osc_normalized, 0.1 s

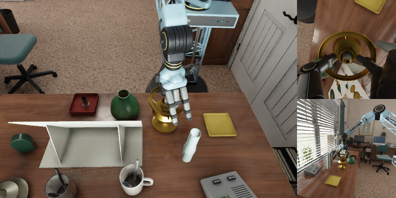R 718 -177 172, 1 0 -100, 92 39 0, 59, tips 0 -42 176, 30 123 159, 0 40 178, -30 124 157. Camera 1240 -246 754, -66 -2 -75, -4 100 1

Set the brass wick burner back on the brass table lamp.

[-0.001, -0.001, -0.006, 0.000, 0.001, 0.280, 0.24, 0.000, 0.000, 0.000, 0.000, 0.000, 0.000, 0.000, 0.000, 0.000, 0.000, 0.000, 0.000]
